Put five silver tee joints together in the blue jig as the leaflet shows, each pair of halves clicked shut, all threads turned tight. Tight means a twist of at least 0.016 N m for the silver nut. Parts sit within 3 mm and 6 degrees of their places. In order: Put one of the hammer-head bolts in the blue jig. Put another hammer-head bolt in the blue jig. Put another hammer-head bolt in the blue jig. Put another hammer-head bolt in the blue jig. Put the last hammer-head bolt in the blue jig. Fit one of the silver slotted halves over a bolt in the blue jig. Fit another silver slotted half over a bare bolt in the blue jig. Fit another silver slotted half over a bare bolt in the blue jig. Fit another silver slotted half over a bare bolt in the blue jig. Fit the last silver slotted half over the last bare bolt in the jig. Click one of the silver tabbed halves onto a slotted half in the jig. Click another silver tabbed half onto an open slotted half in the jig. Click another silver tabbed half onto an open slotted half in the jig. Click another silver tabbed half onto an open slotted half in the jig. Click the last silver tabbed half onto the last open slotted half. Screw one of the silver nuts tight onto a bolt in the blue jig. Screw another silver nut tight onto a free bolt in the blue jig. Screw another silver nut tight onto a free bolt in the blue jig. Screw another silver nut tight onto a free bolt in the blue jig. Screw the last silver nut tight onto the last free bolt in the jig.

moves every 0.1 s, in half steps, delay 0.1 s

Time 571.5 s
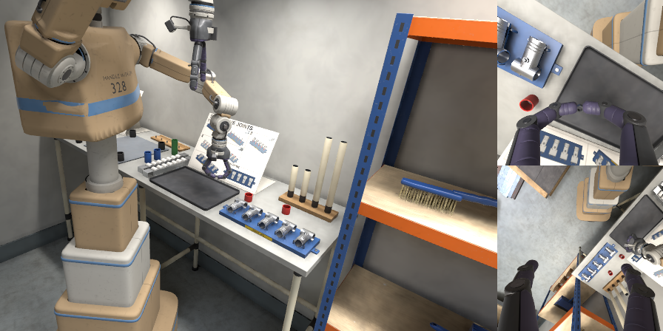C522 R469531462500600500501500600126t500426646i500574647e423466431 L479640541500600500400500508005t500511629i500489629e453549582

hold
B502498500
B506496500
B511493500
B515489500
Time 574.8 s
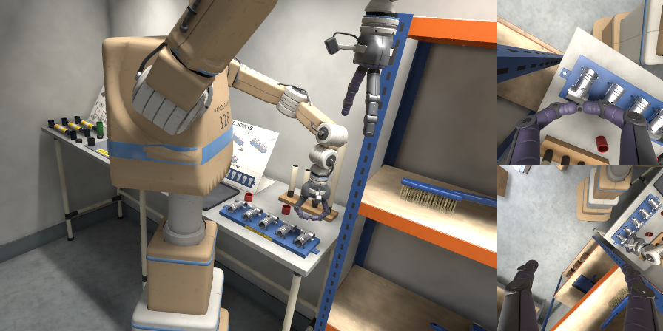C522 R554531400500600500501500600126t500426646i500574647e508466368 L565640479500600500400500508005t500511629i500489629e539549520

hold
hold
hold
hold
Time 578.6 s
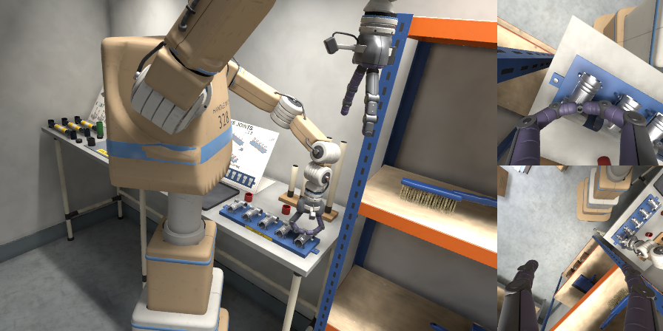C522 R554531400500600500501500600126t500426646i500574647e508466369 L564655478500600500400500509005t500511629i500489629e536557515

L498496501500556500500
L496498501500574500500
L498498501500590500500
L498496501500600500500
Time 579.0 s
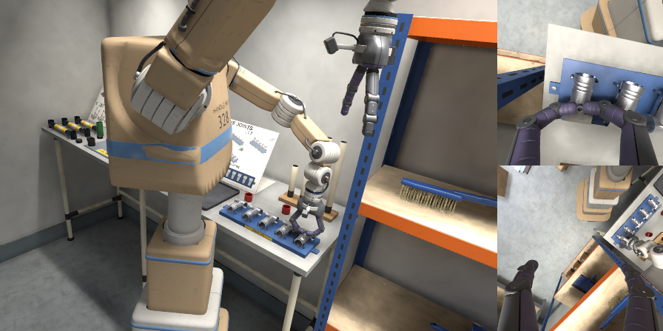C522 R554531400500600500501500600126t500426646i500574647e508466369 L564655478500600500415500553005t500511629i500489630e537555514

L498496501500608500500e508474486
L498496501500610500500
L498496501500608500500
L498498501500608500500
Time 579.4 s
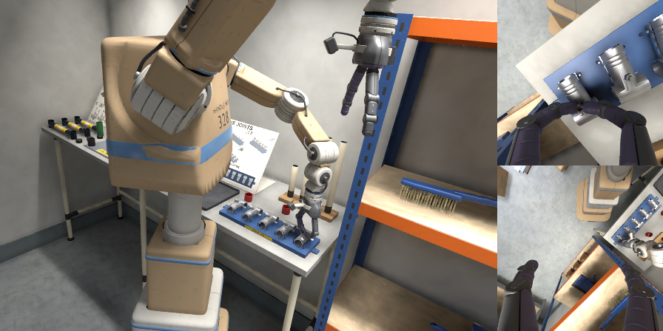C522 R554531400500600500501500600126t500426646i500574647e508466369 L564655478500600500479500598005t500511629i500489630e539550512

L498498501500608500500
L498496501498606499500e504494493
L498496499498608499500e501502498
L498498499500608500500e497506495
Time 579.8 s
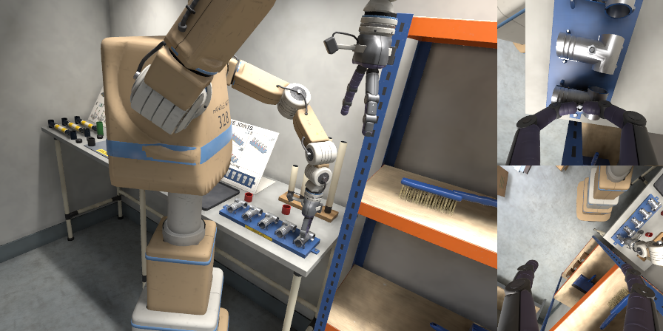C522 R554531400500600500501500600126t500426646i500574647e508466369 L564655478500600500556500583005t500511629i500489630e539547511

L496498501500610500500e497504497
L496498501500610500500e499502498
L498498501500608500500e499502496
L498498499500608500500e497504495
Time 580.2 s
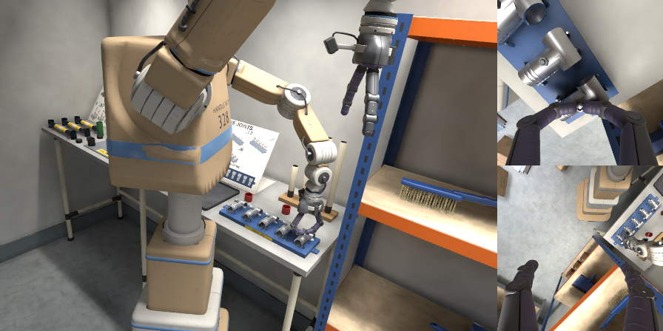C522 R554531400500600500501500600126t500426646i500574647e508466369 L564655478500600500599500515005t500511629i500489630e539547511

L498498499500608500500
L496498501498608499500e501500496
L496496501498608499500e499506504
L498496501500608500500e499504498
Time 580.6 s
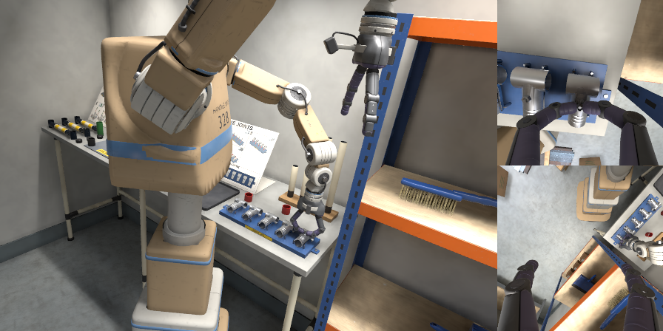C522 R554531400500600500501500600126t500426646i500574647e508466369 L564655478500600500579500439005t500511629i500489630e539547511

L498498501501610498500e499500496
L498496501501610498500e499502498
L498496501500608500500e499504498
L498498501500610500500e499504498
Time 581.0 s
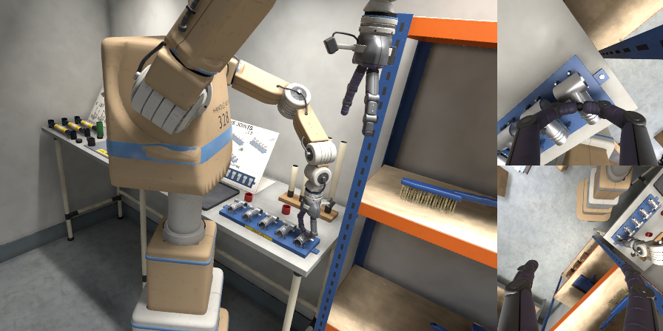C522 R554531400500600500501500600126t500426646i500574647e508466369 L564655478500600500510500401005t500511629i500489630e539547510

L498498501500610500500
L498498501500600500500
L498498501500562500500
L498498501500524500500
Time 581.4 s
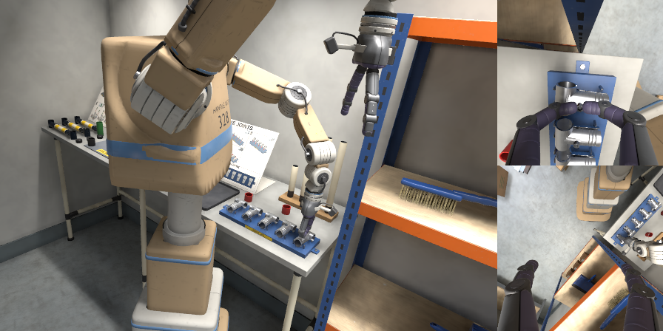C522 R554531400500600500501500600126t500426646i500574647e508466369 L564655478500600500439500421005t500511629i500489630e539545509

hold
hold
L498496501500496500500t500497499i500506497
L498494501500486500500t500499499i500502499
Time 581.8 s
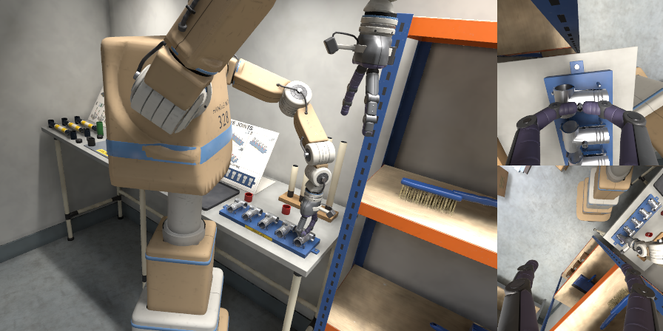C522 R554531400500600500501500600126t500426646i500574647e508466369 L564655478500600500436500423005t500511629i500489630e540545509

L498492501498462499500t500501500i500499500
L496492501498436499500t500503500i500497500
L496494501500412500500t500504500i500496500
L496494501502398501500
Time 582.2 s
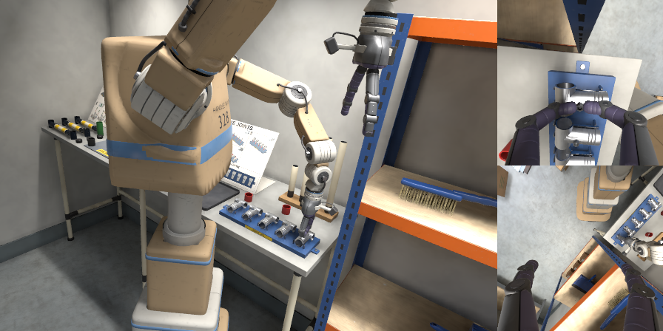C522 R554531400500600500501500600126t500426646i500574647e508466369 L564654478500600499467499406010t500513630i500487630e539547511

L498494501500390500500
L498496501500390500500t500501500
L498498501500386500500t500501500i500499500
L496498501500388500500
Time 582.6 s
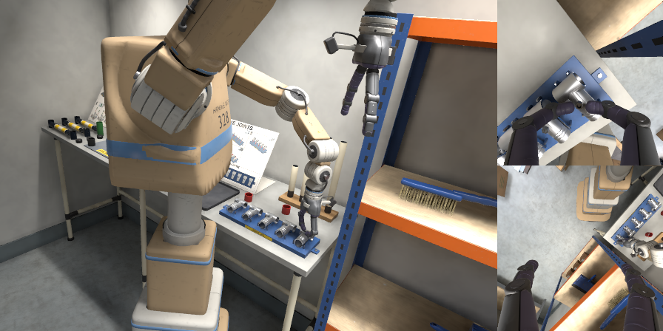C522 R554531400500600500501500600126t500426646i500574647e508466369 L564654478500600500546500411015t500516630i500484630e538552514

L496498501500390500500
L496498501500388500500
L496498501500390500500
L498498501500390500500
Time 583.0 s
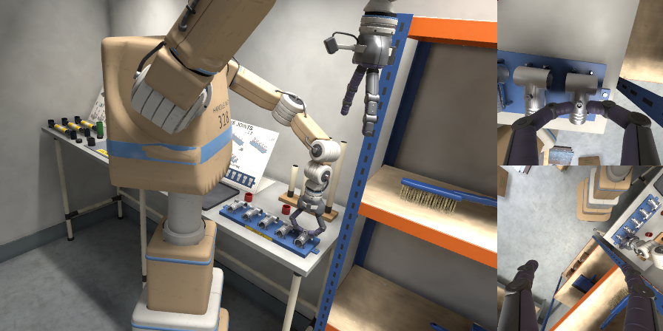C522 R554531400500600500501500600126t500426646i500574647e508466369 L564654478500600499597499475016t500516630i500484630e536557516

L498498499502388501500
L496496499502388501500
L496496501500388500500
L496498501500390500500
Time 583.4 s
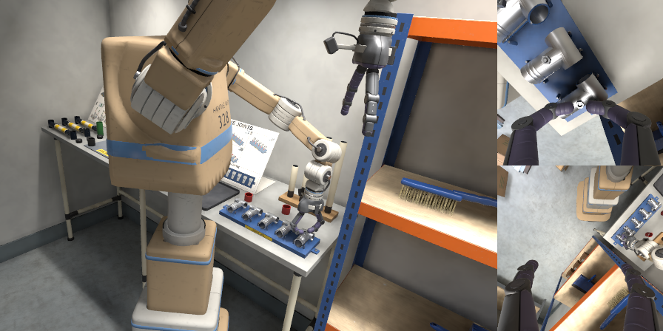C522 R554531400500600500501500600126t500426646i500574647e508466369 L564654478500600500583500556016t500516630i500484630e534561516

L498498501500390500500
L498496501500390500500
L498498501500388500500
L496498501500388500500
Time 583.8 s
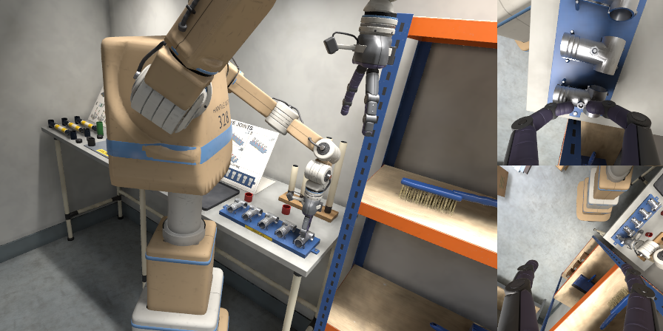C522 R554531400500600500501500600126t500426646i500574647e508466369 L564654478500600500515500599016t500516630i500484630e531565516

L496496499500388500500
L496496499500388500500
L496500499500390500500
L498500499500390500500
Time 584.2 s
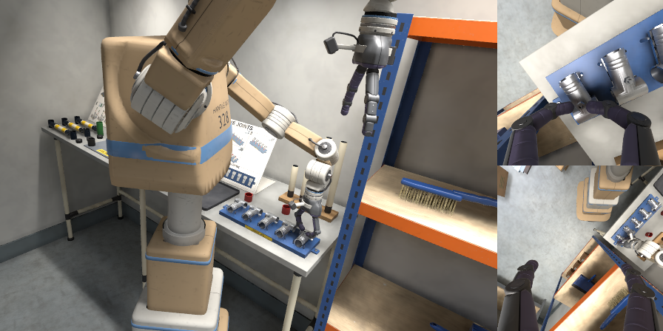C522 R554531400500600500501500600126t500426646i500574647e508466369 L564654478500600500437500577016t500516630i500484630e529569516

L498500501500390500500
L498500501502396501500
L498500501501432498500
hold
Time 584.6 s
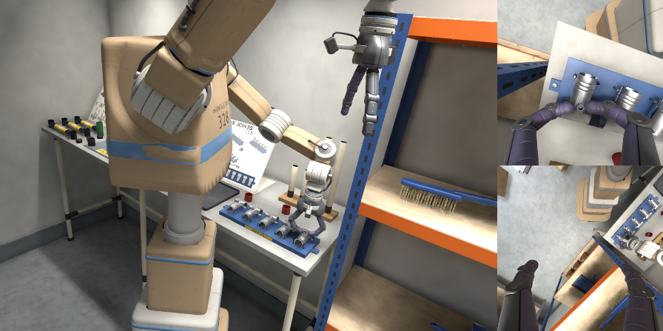C522 R554531400500600500501500600126t500426646i500574647e508466369 L564655478499600500401499512016t500516630i500484630e526572515

hold
hold
L497496503500504500500t500495500i500505500
L497496503500514500500
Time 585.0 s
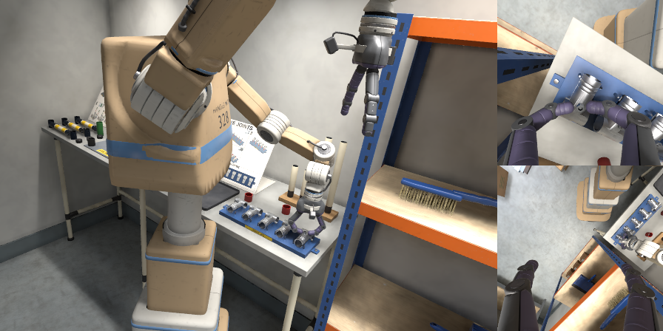C522 R554531400500600500501500600126t500426646i500574647e508466369 L564655478501600500400501508016t500516630i500484630e526572516

L497496503500538500500
L498496501500564500500t500497500i500505500
L498496501500588500500t500501500i500502499
L496496501500604500500t500499498i500504497
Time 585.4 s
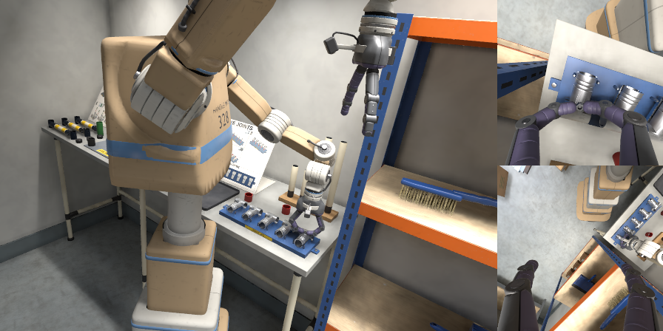C522 R554531400500600500501500600126t500426646i500574647e508466369 L564655479500600500410500543007t500512630i500488631e528570516

L498496501500608500500t500497497i500507495
L498496501500612500500t500496497
L498496501500612500500t500495498i500507497
L496496501500614500500
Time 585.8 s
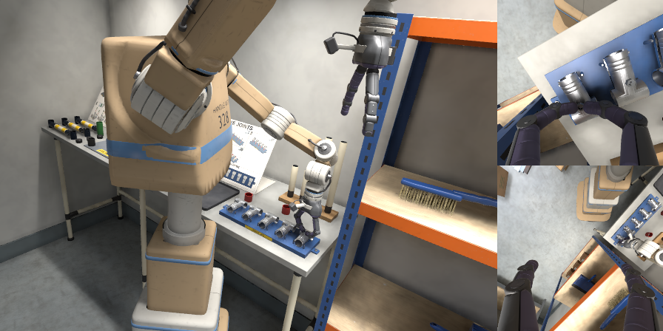C522 R554531400500600500501500600126t500426646i500574647e508466369 L564655479500600500469500595006t500512629i500490629e530567516

L498496501499612502500
L498496501499610502500
L498496501500612500500
L498496499498610499500
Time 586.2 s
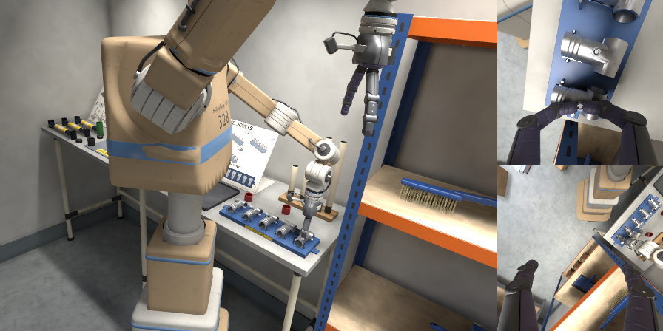C522 R554531400500600500501500600126t500426646i500574647e508466369 L564655479500600500549500587006t500511629i500489630e533563516

L496496501498612499500
L496496501500614500500
L498496501500612500500
L498496501500610500500e513474489
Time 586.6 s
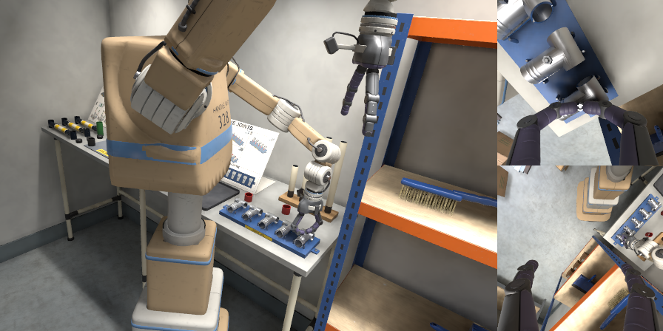C522 R554531400500600500501500600126t500426646i500574647e508466369 L564655479500600500598500521005t500511629i500489630e535559515

L498496501500610500500
L498496501500610500500
L498496501498610499500
L498496501498610499500
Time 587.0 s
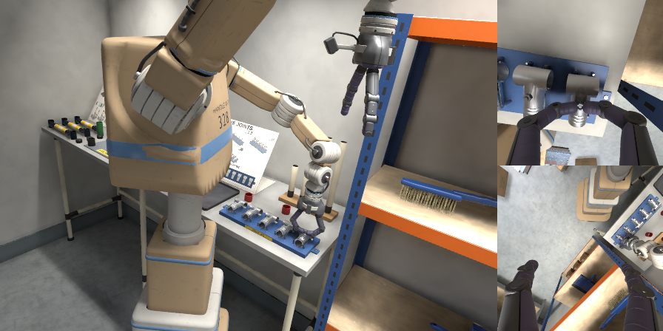C522 R554531400500600500501500600126t500426646i500574647e508466369 L564655479500600501581500441006t500511629i500489630e537554514

L498496501500610500500
L498496499500610500500
L498496499500610500500
L498496501500612500500
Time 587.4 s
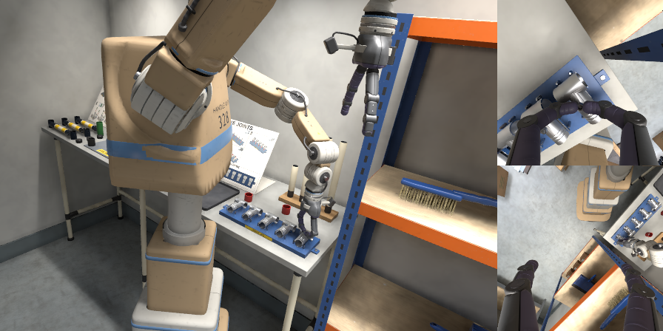C522 R554531400500600500501500600126t500426646i500574647e508466369 L564655479500600500511500401005t500511629i500489630e539549512

L498496501500610500500
L498496501498604499500
L498496501498564499500
L498496501500522500500
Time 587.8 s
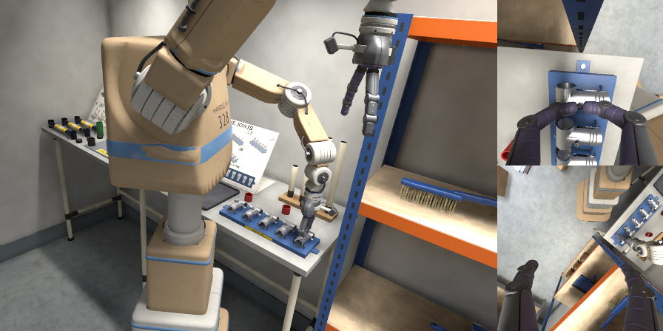C522 R554531400500600500501500600126t500426646i500574647e508466369 L564655479501600500439500421005t500511629i500489630e540545510

L498496501
hold
Li500506497
L498498501500496500500t500499499i500502499
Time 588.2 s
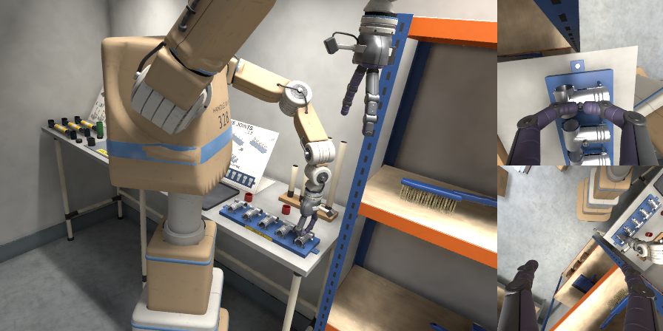C522 R554531400500600500501500600126t500426646i500574647e508466369 L564655479501600500436500424005t500511629i500489630e540545509

L498496501500486500500t500501500i500499500
L498494501500462500500t500503500i500497500
L498494501500436500500t500504500i500496500
L496494501500412500500
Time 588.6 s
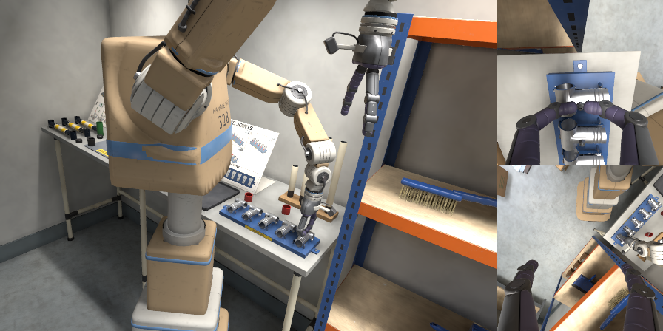C522 R554531400500600500501500600126t500426646i500574647e508466369 L564654479500600500452500412010t500514630i500488630e539546511

L496496501500396500500i500497500
L498496501500390500500t500501500
L496496501500388500500
L496496501502390501500i500499500
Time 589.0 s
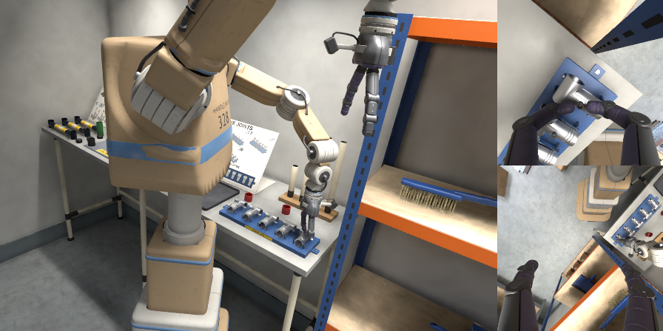C522 R554531400500600500501500600126t500426646i500574647e508466369 L564654479500600500527500404015t500516629i500484630e538551514

L496498501502388501500
L498498501500390500500
L498498501500388500500
L498498501502390501500
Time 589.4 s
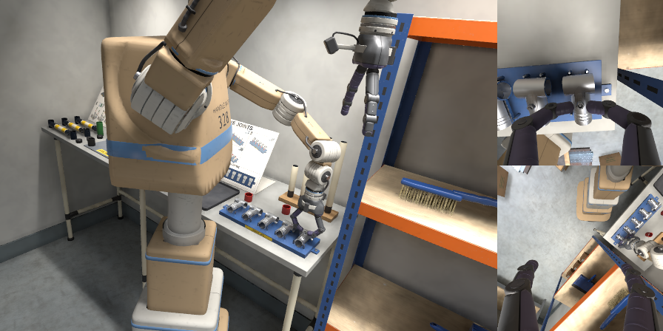C522 R554531400500600500501500600126t500426646i500574647e508466369 L564654479499600500590500456016t500517629i500484630e536556515

L496498499502390499500
L496496499501390498500
L496496501500390500500
L496498501500388500500
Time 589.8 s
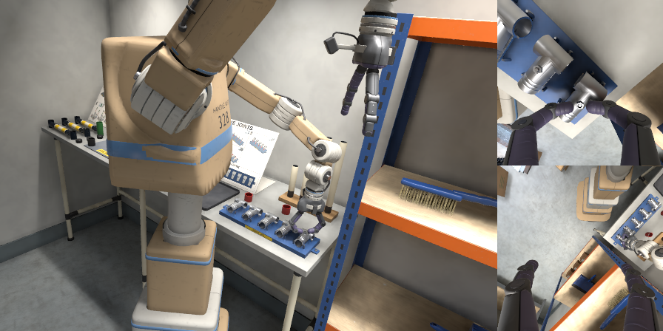C522 R554531400500600500501500600126t500426646i500574647e508466369 L564654479500600500593500536016t500517630i500484630e534560516

L496498501502388501500
L498498501500388500500
L498496501500390500500
L498496501500390500500
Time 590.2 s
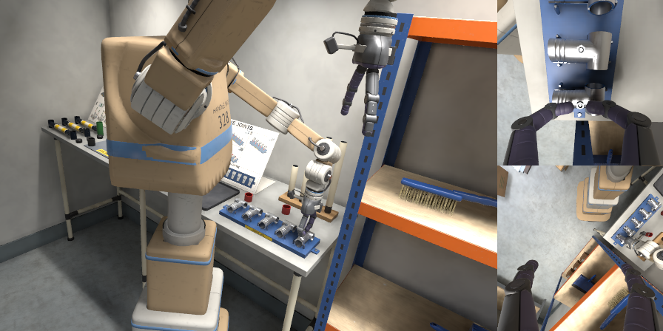C522 R554531400500600500501500600126t500426646i500574647e508466369 L564654479500600500535501594016t500517630i500484630e532564516

L496498499500390500500
L496498499502388501500
L496498501502388501500
L496498501500390500500
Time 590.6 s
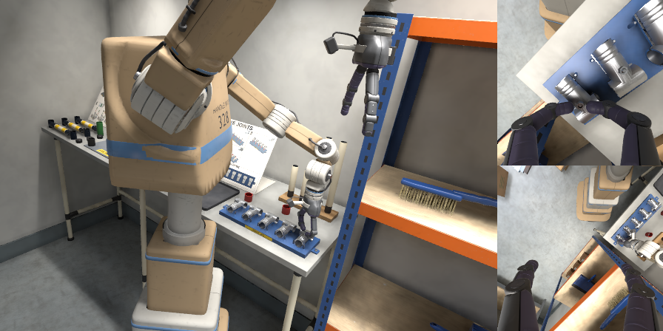C522 R554531400500600500501500600126t500426646i500574647e508466369 L564654479499600500455500589016t500517630i500484630e530568516

L498500499501388498500
L498500499501386498500
L496500501500396500500
L498498501500434500500
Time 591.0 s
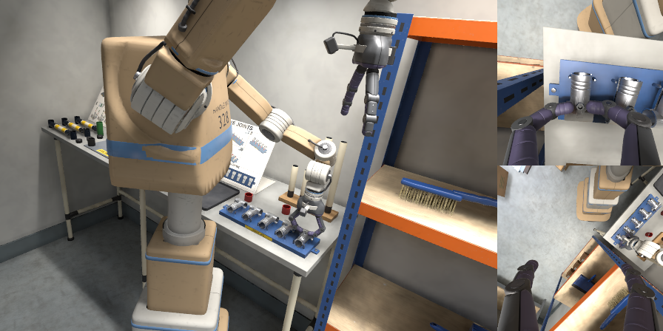C522 R554531400500600500501500600126t500426646i500574647e508466369 L564655479500600499403500526016t500517630i500484630e527572516

L498498501
hold
L498498501500500500500
hold
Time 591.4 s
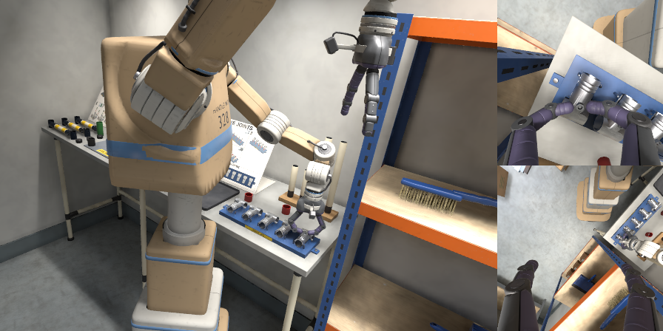C522 R554531400500600500501500600126t500426646i500574647e508466369 L564655479500600499400500508016t500517630i500484630e526572516

hold
Lt500495501i500504501
L498496499
Li500505500
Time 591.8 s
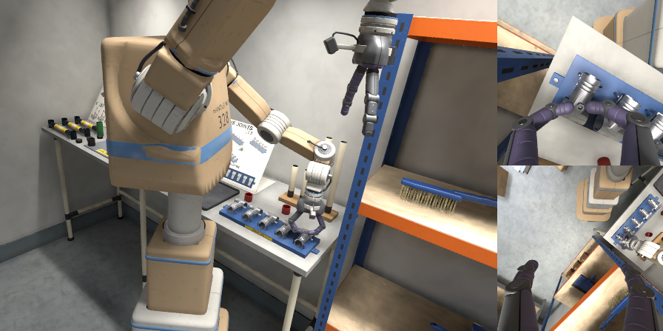C522 R554531400500600500501500600126t500426646i500574647e508466369 L564655479500600499400500507010t500513630i500486631e526572515

L498496501501502498500t500496500i500505500
L498496501501512498500t500501500i500502500
L496498501500524500500t500500498i500503498
L498498501500542500500t500498497i500505496
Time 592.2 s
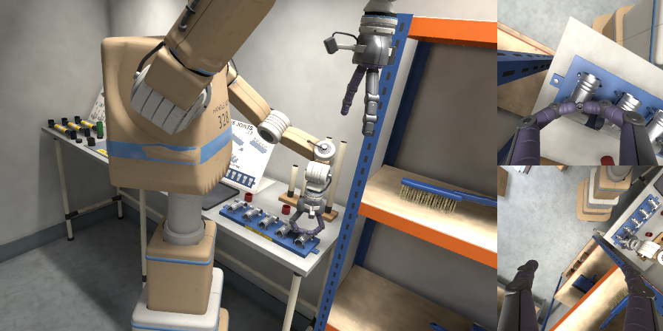C522 R554531400500600500501500600126t500426646i500574647e508466369 L564655479500600500401500516008t500513630i500488631e527572516

L498496501500562500500i500505497
L498496501500584500500t500496499
L496496501500602500500
L498496501500610500500t500497499
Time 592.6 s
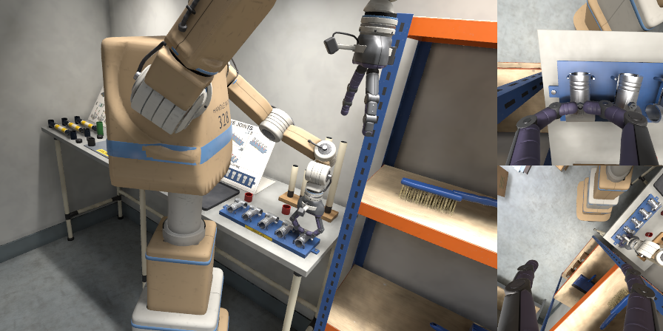C522 R554531400500600500501500600126t500426646i500574647e508466369 L564655479500600500427500569006t500512630i500489630e528570516

L498496501499612502500i500505498
L498496501499610502500t500497498
L498496501498610499500e516476496
L496496501498610499500
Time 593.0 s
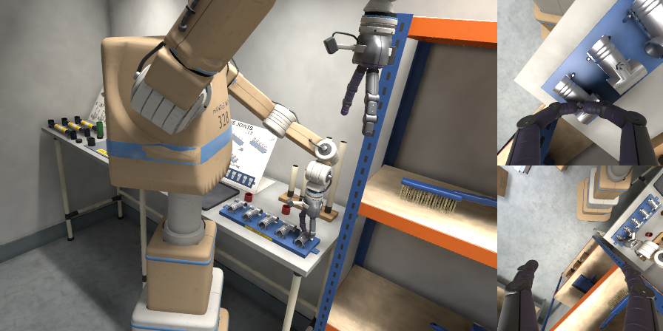C522 R554531400500600500501500600126t500426646i500574647e508466369 L564655479500600500503500600006t500511630i500489630e531565516

L496496501500610500500
L498496501500612500500
L498496501500610500500
L498496501500612500500
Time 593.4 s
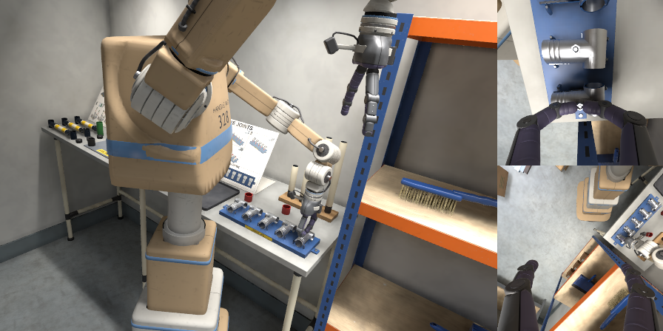C522 R554531400500600500501500600126t500426646i500574647e509466369 L564655479500600500575500566006t500511630i500489630e533561515

L498496501500610500500
L496496501500608500500
L498496501500612500500
L498496499500612500500
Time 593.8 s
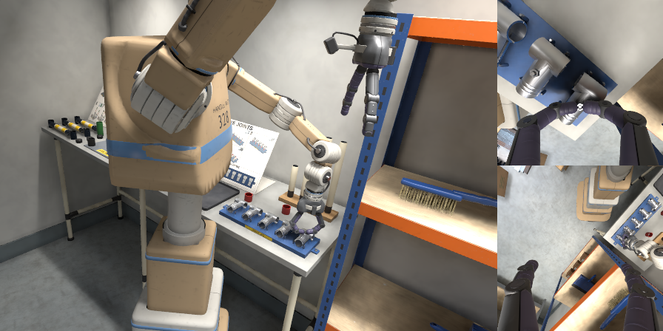C522 R554531400500600500501500600126t500426646i500574647e508466369 L564655479500600501599500489006t500511630i500489630e535557514

L498496501500612500500
L498496501498612499500
L498496501498612499500
L498496501500610500500
